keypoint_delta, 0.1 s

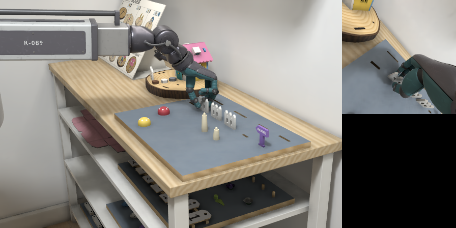R 80 466 1295, 6 99 -13, 90 0 44, 16, tips 15 32 122, 24 64 123, 6 62 123, -8 32 79, -18 32 70. Base. Camera 505, -1 36 93, 100 3 0

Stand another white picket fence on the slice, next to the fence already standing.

R500502500506500502496500497t500503500i500497500m500496500r500500500l500500501 B500500500
